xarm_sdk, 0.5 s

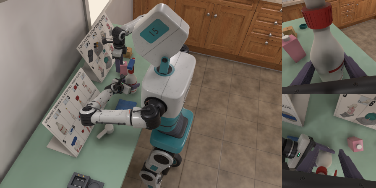R 398 -170 191, 0 1 -100, 18 -98 0, 61. L 315 -191 57, -19 -84 -51, -98 22 0, 73. Base. Camera -166 994 1457, 22 -61 -76, -93 -37 3
right.set_servo_cartesian([397.6, -169.8, 190.7, -179.8, -0.3, 10.4])
right.set_gripper_position(402)
left.set_servo_cartesian([315.2, -191.0, 57.4, 180.0, -59.1, -102.7])
left.set_gripper_position(488)
base.move(0.0, 0.0, 0.0)

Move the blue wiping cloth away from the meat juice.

right.set_servo_cartesian([396.7, -213.1, 204.8, -179.7, -0.3, 10.4])
left.set_servo_cartesian([315.2, -191.0, 56.4, 179.8, -59.1, -102.5])
left.set_gripper_position(707)
